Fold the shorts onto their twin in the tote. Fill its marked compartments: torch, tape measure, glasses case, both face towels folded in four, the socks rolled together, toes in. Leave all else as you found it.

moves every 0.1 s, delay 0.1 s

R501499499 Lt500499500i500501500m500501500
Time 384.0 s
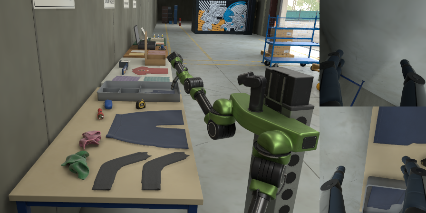C519 R543646771500600500403500476126t500425646i512574647m488574647e555621692 L532803365476588458593533517126t500575645i512426647m488426647e578731455

L500500499500498501500t500491500i500509500m500509500
L500500498500495503500t500488500i500512500m500512500
L502500496499489506500t500489500i500511500m500511500
L506501493499484509500t500489500i500511500m500511500
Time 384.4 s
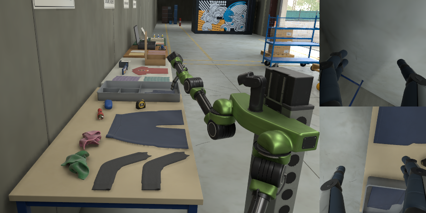C519 R543646771500600500403500476126t500425646i512574647m488574647e555621692 L532803365476587458592535520112t500565646i512436647m488436647e578731454

L513502489499480510500t500489500i500511500m500511500
L519503486500478510500t500489500i500511500m500511500
L526503484500477509500t500489500i500511500m500511500
L531503483501476509500t500489500i500511500m500511500
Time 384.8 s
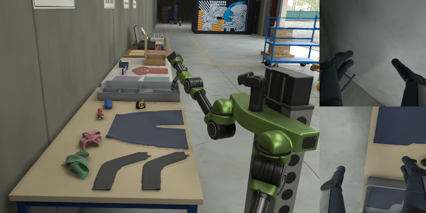C519 R543646771500600500403500476126t500425646i512574647m488574647e555621692 L536803361477585452581544539086t500552646i512449647m488449647e579730453

L536504483501476508500t500489500i500511500m500511500
L540504483501476507500t500489500i500511500m500511500
L543504483501476506500t500489500i500512500m500512500
L544504484502475506500t500496499i500503499m500503499
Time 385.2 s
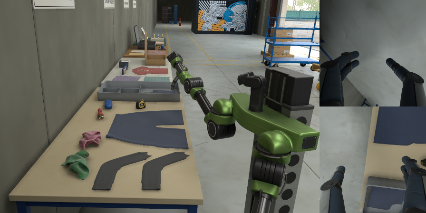C519 R543646771500600500403500476126t500425646i512574647m488574647e555621692 L547804355483583447563550559059t500538646i512462647m488462647e583729449

L546504485502475506500t500486497i500511498m500511498
L548505487502475506500t500496499i500503499m500503499
L549505490502476505500t500487497i500511498m500511498
L549505491502476505500t500503501i500499501m500499501
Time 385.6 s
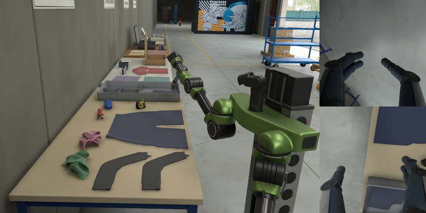C519 R543646771500600500403500476126t500425646i512574647m488574647e555621692 L562806350493584446541552575040t500528644i512471646m488471646e589727444

L548504492502476505500
L548504494503475505500
L547504496503475505500
L546504498503475505500
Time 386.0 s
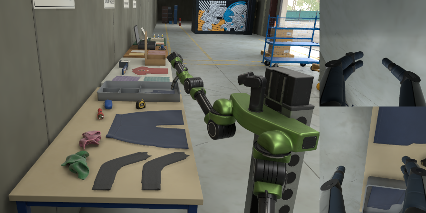C519 R543646771500600500403500476126t500425646i512574647m488574647e555621692 L578807346503585448515551585043t500531645i512470647m488470647e595725440

L545504500503476504500
L542504501503476504500
L539504503503476505500
L536503504503475505500
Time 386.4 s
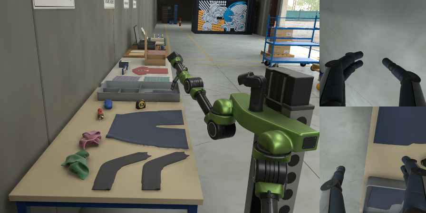C519 R543646771500600500403500476126t500425646i512574647m488574647e555621692 L593809346513587453489548587044t500531645i512470647m488470647e601723437

L531503506503475505500
L526502507503476505500
L517502508504476505500
L509502509504476506500
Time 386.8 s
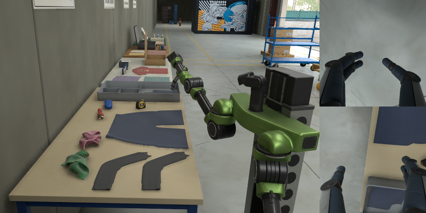C519 R543646771500600500403500476126t500425646i512574647m488574647e555621692 L603810347520590461463544582044t500531645i512470647m488470647e606722435

L501501509504476506500
L495501510505476507500
L492501511505476507500
L489501512506477507500
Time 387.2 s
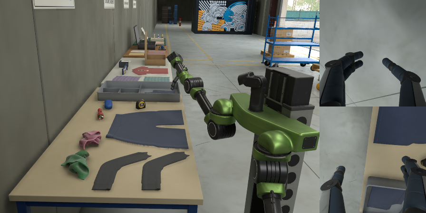C519 R543646771500600500403500476126t500425646i512574647m488574647e555621692 L603810351523593472439536570044t500531645i512470647m488470647e608722434

L488501513507477507500
L487500513507477507500
L486498513508477507500
L485498514509478507500
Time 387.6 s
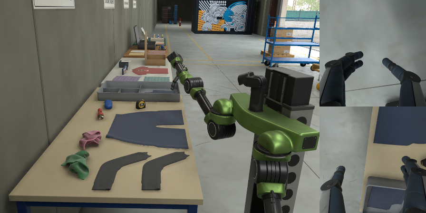C519 R543646771500600500403500476126t500425646i512574647m488574647e555621692 L600811355522596485420526554044t500531645i512470647m488470647e608721434

L484497514510478507500
L483497515510478507500
L482496515510478507500
L482495515511479507500
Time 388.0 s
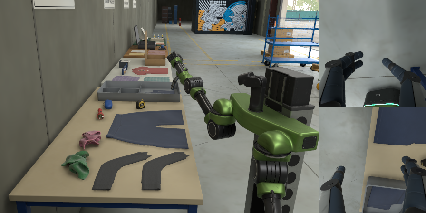C519 R543646771500600500403500476126t500425646i512574647m488574647e555621692 L594810361517599501407515534044t500531645i512470647m488470647e608721434

L481493515512479507500
L480492514513480508500
L482492513512482507500
L485493510510485506500
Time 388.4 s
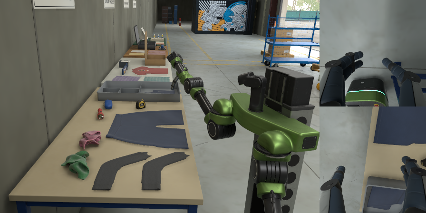C519 R543646771500600500403500476126t500425646i512574647m488574647e555621692 L588808366507598518401505513044t500531645i512470647m488470647e608722434

L490495507507490504500
hold
hold
hold
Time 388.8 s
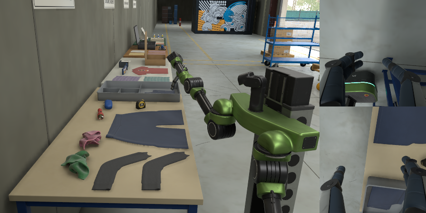C519 R543646771500600500403500476126t500425646i512574647m488574647e555621692 L584806369501597526400501502044t500531645i512470647m488470647e608721434

hold
R501498500 L500499500
R501496500e500497500 L500496500e500498501
R501493500e500493500 L500493500e500494501
R502488500e501487500 L501488500e500488500
R502484500e500483500 L501484500e500483500
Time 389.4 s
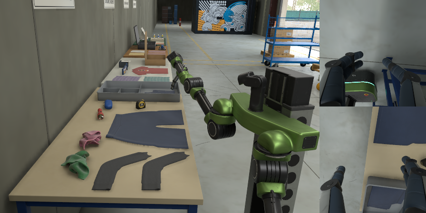C519 R542645771500600500403500476126t500425646i512574647m488574647e555620692 L584805369501597526400500502044t500531645i512470647m488470647e608721434

R502479501e500479500 L501480500e500479500
R501476501e500476500 L500476500e500475500
R501472500e499476501 L500473500e500474501
R501468500e499478502 L500469500e500476503
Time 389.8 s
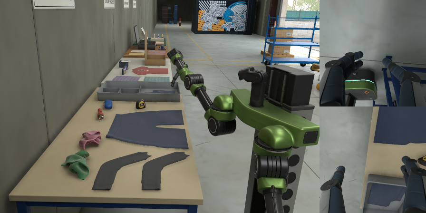C519 R543639771500600500403500476126t500425646i512574647m488574647e555614692 L584799369501597526400500502044t500531645i512470647m488470647e608715434

R501466500e499476502 L501466500e500476504
R501466500e499473501 L501466500e500474503
R501467501e500471500 L501467500e500472501
R501468501e500470500 L501468500e500471500
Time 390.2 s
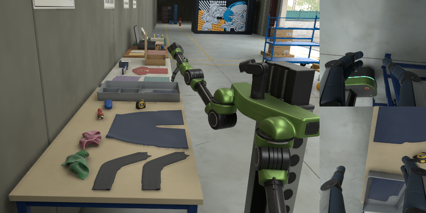C519 R543628771500600501403500475126t500425646i512574647m488574647e555606693 L584789369501597526400501502044t500531645i512470647m488470647e608706435

R501469501e500470500 L500470500e500470500
R501469501e500470500 L500469500e500470500
R501469500e500470500 L500470500e500470500
R501469500e500470500 L501470500e500470500
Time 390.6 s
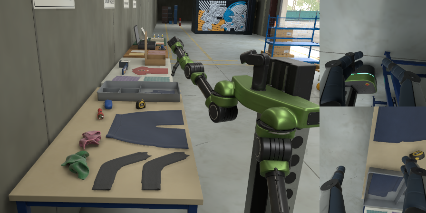C519 R543618771500600501403500475126t500425646i512574647m488574647e555596693 L584778369501597526400501502044t500531645i512470647m488470647e608697435

R501469500e500470500 L501470500e500470500
R501469501e500470500 L501470500e500470500
R501468501e500470500 L501469500e500470500
R501468501e500469500 L500469500e500470500
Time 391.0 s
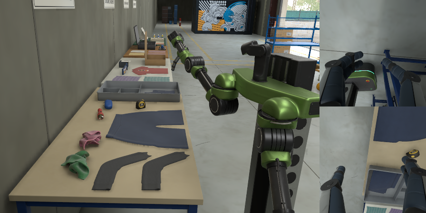C519 R543608771500600501403500475126t500425646i512574647m488574647e555586693 L584768369501597526400501502044t500531645i512470647m488470647e608687435

R501469501e500469500 L500470500e500470499
R501469501e500469500 L500470500e500470499
R501469501e500470500 L501470500e500470500
R501468500e500470500 L501469499e500471500
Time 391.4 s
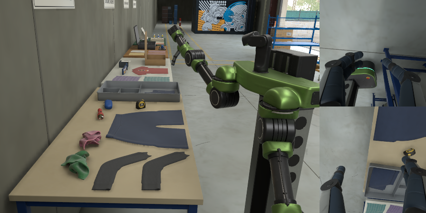C519 R543598771500600501403500475126t500425646i512574647m488574647e555576693 L584759369501597526400501502044t500531645i512470647m488470647e608676435

R501468500e500470500 L501468500e500471500
R501470500e500470500 L501470500e500470499
R501470501e500470500 L501470500e500470499
R501470501e500470500 L501471500e500469499
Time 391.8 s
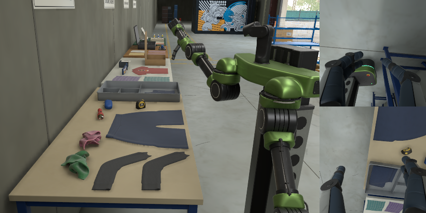C519 R543588771500600501403500475126t500425646i512574647m488574647e555566693 L584748369501597526400501502044t500531645i512470647m488470647e608667435

R502469501e500470500 L501470499e500470499
R502468501e500469500 L501469500e500471500
R502468501e500469500 L501469500e500471500
R501468500e500469500 L501468500e500471501
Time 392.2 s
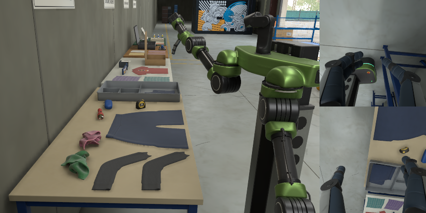C519 R543578771500600501403500475126t500425646i512574647m488574647e555556693 L584739369501597526400501502044t500531645i512470647m488470647e608656435

R501469500e500470500 L500470500e500470499
R501468500e500470500 L500469500e500470500
R501469501e500470500 L500470500e500470499
R501468501e500469500 L501469500e500470500
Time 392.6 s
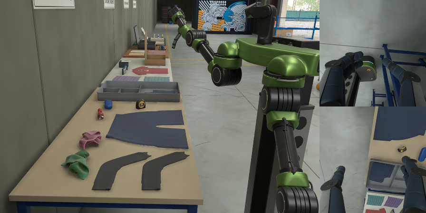C519 R543568771500600500403500475126t500425646i512574647m488574647e555546693 L584729369501597526400501502044t500531645i512470647m488470647e608646435

R501469501e500470500 L501470500e500470499
R501469500e500470500 L501470499e500470499
R502470500e500470500 L501470499e500470499
R502471500e500470500 L501471500e500470499
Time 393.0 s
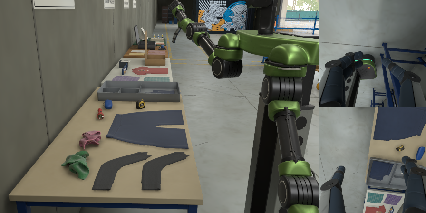C519 R543558771500600501403500475126t500425646i512574647m488574647e555536693 L584719369501597526400501502044t500531645i512470647m488470647e608636435

R502473501e501468499 L501474500e500468497
R501477501e501467498 L501478500e500469496
R501481501e501473498 L501482500e500475497
R501486500e501482499 L501486500e500484499
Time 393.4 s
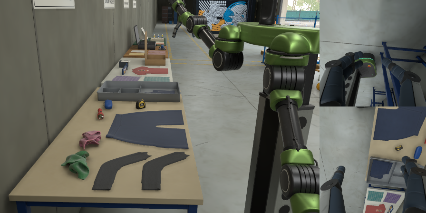C519 R543549771500600500403500476126t500425646i512574647m488574647e555526692 L584710369501597526400500502044t500531645i512470647m488470647e608626434

R502490500e500490499 L501491500e500491500
hold
R502497500
hold
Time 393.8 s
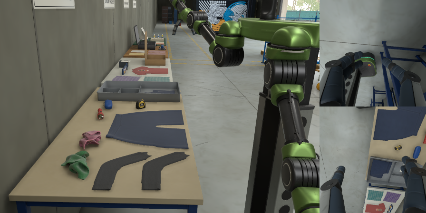C519 R543546771500600500403500475126t500425646i512574647m488574647e555521692 L584706369501597526400500502044t500531645i512470647m488470647e608621434

hold
hold
R502497500e500498498 L501498500
R502494500e500493499 L501494500e500496500
R502488500e500488499 L501489500e500490500
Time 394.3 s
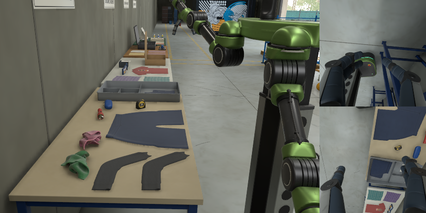C519 R543546771500600500403500476126t500425646i512574647m488574647e555521692 L584706369501597526400501502044t500531645i512470647m488470647e608621434

R501482500e500482500 L501483500e500484500
R501476500e500477500 L501477500e500477500
R501471500e499476501 L501471500e500474501
R501466500e499476502 L501466500e500474503
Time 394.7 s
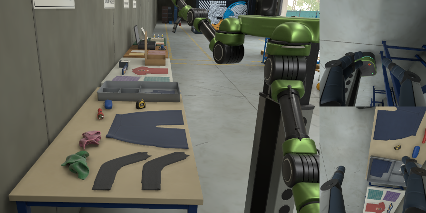C519 R543541771500600500403500475126t500425646i512574647m488574647e555516692 L584702369501597526400500502044t500531645i512470647m488470647e608617434

R502465500e499474502 L501464500e500474503
R502465500e500472501 L501465500e500473502
R502466500e500470500 L501467500e500472501
R502468500e500470500 L501469499e500470500
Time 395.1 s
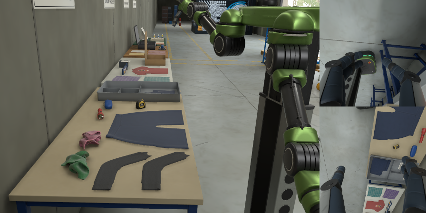C519 R543530771500600501403500475126t500425646i512574647m488574647e555508693 L584690369501597526400501502044t500531645i512470647m488470647e608608435

R501469500e500470500 L501470500e500470499
R501470501e500470500 L501470500e500469499
R501468501e500469500 L501468500e500471500
R502468501e500469500 L501468500e500471500
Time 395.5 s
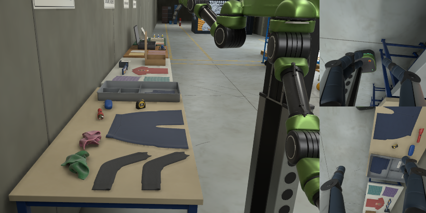C519 R543520771500600501403500475126t500425646i512574647m488574647e555498693 L584680369501597526400501502044t500531645i512470647m488470647e608598435

R502468501e500469500 L501469500e500470500
R502469501e500470500 L501471500e500470499
R502469500e500470500 L501470500e500470499
R501470500e500470500 L501470499e500469499
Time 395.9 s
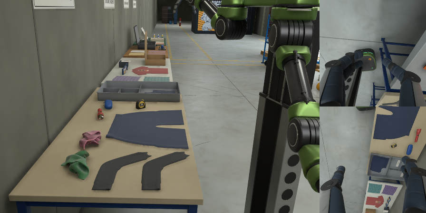C519 R543510771500600501403500475126t500425646i512574647m488574647e555488693 L584670369501597526400501502044t500531645i512470647m488470647e608588435

R501468500e500470500 L501469499e500470500
R501469501e500470500 L501470500e500470500
R502468501e500469500 L501469500e500471500
R502469501e500470500 L501470500e500470500
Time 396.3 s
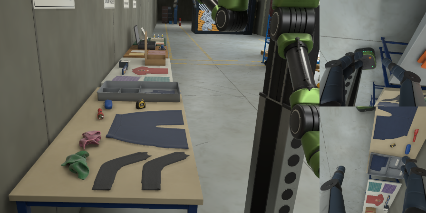C519 R542500771500600501403500475126t500425646i512574647m488574647e555478693 L584660369501597526400501502044t500531645i512470647m488470647e608578435

R502470501e500469500 L501471500e500469499
R502473500e501468499 L501474500e500467497
R502478500e501468498 L501479500e500469496
R502484500e501476498 L501485499e500478497
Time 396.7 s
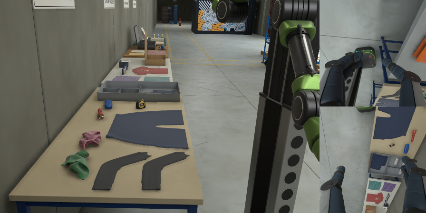C519 R543490771500600500403500475126t500425646i512574647m488574647e555468693 L584651369501597526400501502044t500531645i512470647m488470647e608568435

Re501487499 L502491500e500488499
L502496500
hold
L501499500
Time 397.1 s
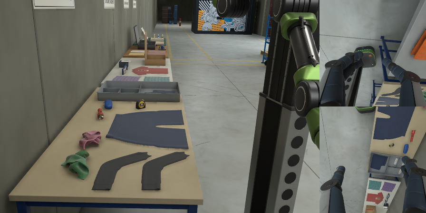C519 R543487771500600500403500476126t500425646i512574647m488574647e555462692 L584647369501597526400500502044t500531645i512470647m488470647e608562434

hold
hold
hold
B500498500
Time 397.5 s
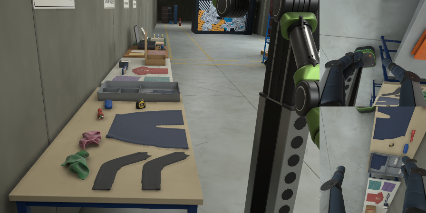C519 R542487771500600500403500476126t500425646i512574647m488574647e555461692 L584647369501597526400501502044t500531645i512470647m488470647e608562434

B499492499
B498483498
B497473497
B496463496
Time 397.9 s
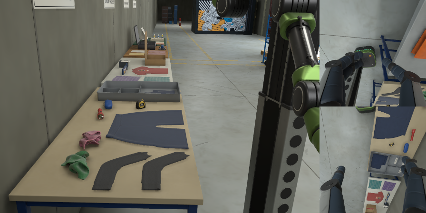C519 R543485774500600501403500476126t500425646i512574647m488574647e555461695 L583648372501596527400500502044t500531645i512470647m488470647e607562437

B495454495
B494447494
B493442494
B493439493
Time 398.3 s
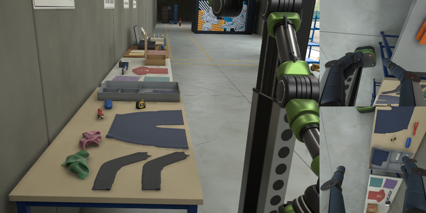C519 R543487796500600500403500477126t500425646i512574647m488574647e555461714 L577647393501597526400500504044t500531645i512470647m488470647e603563456

B493437493
B493436493
B492437493
B493440493
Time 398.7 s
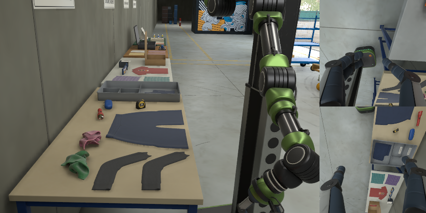C519 R545486824500600500402500479126t500425646i512574647m488574647e554461741 L571647420502597526400500505044t500531645i512470647m488470647e598562481

B494444494
B495449495
B495456495
B496465496
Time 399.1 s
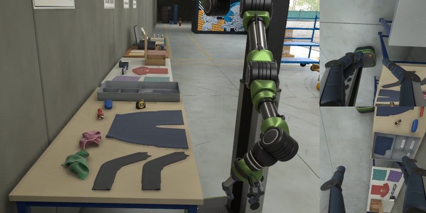C519 R546487849500600500402500481126t500425646i512574647m488574647e554461765 L565646444502597526400501507044t500531645i512470647m488470647e593562505

B497475497
B498484498
B499493498
B502498491
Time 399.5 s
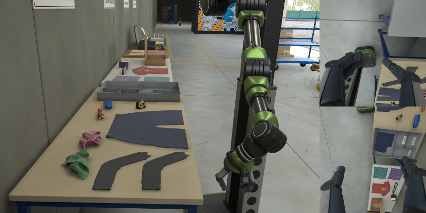C519 R547487859500600500402500482126t500425646i512574647m488574647e555460777 L563646454503597526400501508044t500531645i512470647m488470647e591561516

B507499479
L500501499 B512497463
B516495450
B519494438
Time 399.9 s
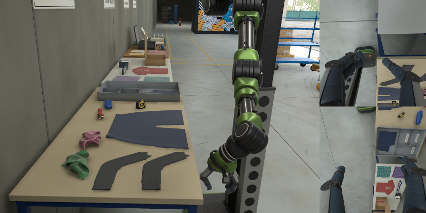C519 R561485860500600500401500489126t500425646i512574647m488574647e559461781 L546647457504596526401500515044t500531645i512470647m488470647e581562518

B521493430
B523492425
B524491423
B523492424
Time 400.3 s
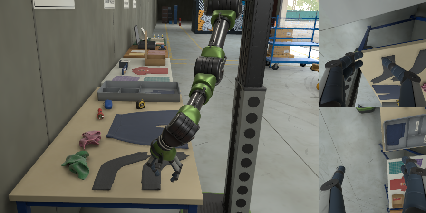C519 R594487870500600500400500509126t500425646i512574647m488574647e578461789 L500647476510597524406501535044t500531645i512470647m488470647e549562528

B521493428
R502499499 B519494435
B517495445
B513496458
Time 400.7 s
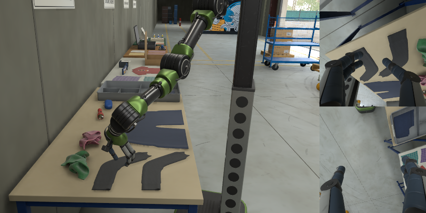C519 R631486870500600500404500529126t500425646i512574647m488574647e599461795 L460647503514597522415501553044t500531645i512470647m488470647e517562545

B508497473
B504499487
hold
hold
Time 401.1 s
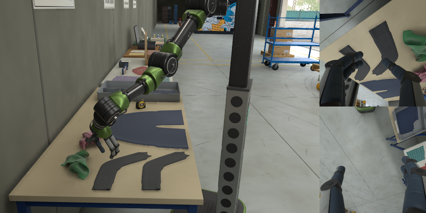C519 R643487869500600500406500535126t500425646i512574647m488574647e608461796 L447647514516597521419501558044t500531645i512470647m488470647e504562554

hold
hold
hold
hold
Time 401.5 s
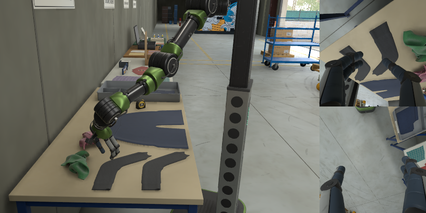C519 R643486868500600500406500535126t500425646i512574647m488574647e608461796 L448647513516597521419500558044t500531645i512470647m488470647e504562554

hold
hold
hold
hold
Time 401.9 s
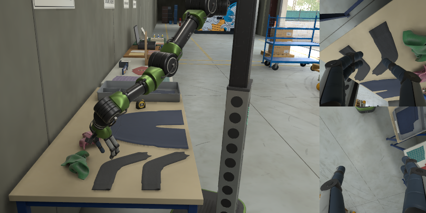C519 R643487868500600500406500535126t500425646i512574647m488574647e608461796 L447647514516597521419501558044t500531645i512470647m488470647e504562554

hold
hold
hold
R500502501
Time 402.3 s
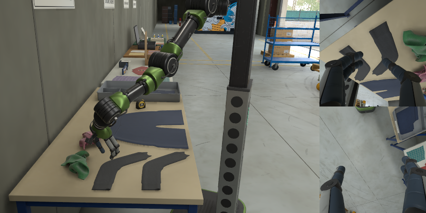C519 R643486868500600500406500535126t500425646i512574647m488574647e608461796 L447647514516597521419500558044t500531645i512470647m488470647e504562554

R496507506502501501500
R488516513504501502500
R478526523507502503500
R468537532509503504500
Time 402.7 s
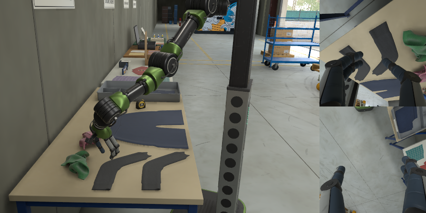C519 R640489871499600503407498536126t500425646i512574647m488574647e607463797 L447647514516597521419500558044t500531645i512470647m488470647e504562554

R456547539512505506500
R445557544513506508500
R434566547515508510500
R424574546515510512500
